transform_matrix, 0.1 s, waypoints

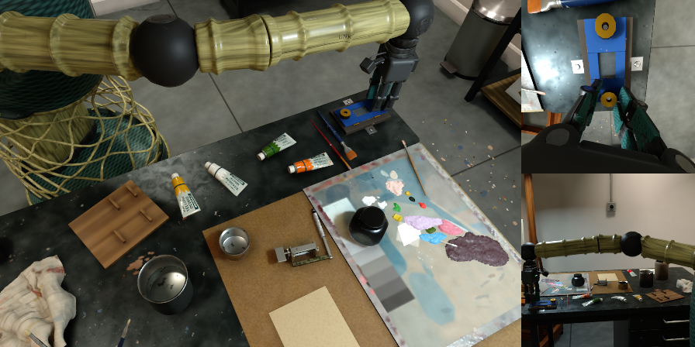R 940 180 746, 0 1 -100, -48 88 1, 31. Base. Camera 930 -573 1430, -21 52 -83, 92 39 1
matrix: -0.880 -0.475 -0.002 0.940 -0.475 0.880 0.007 0.180 -0.002 0.007 -1.000 0.746; gripper: 0.031
base: 0.000 0.000 0.000

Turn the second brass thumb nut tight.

matrix: -0.887 -0.462 -0.004 0.940 -0.462 0.887 0.003 0.181 0.002 0.005 -1.000 0.745; gripper: 0.013
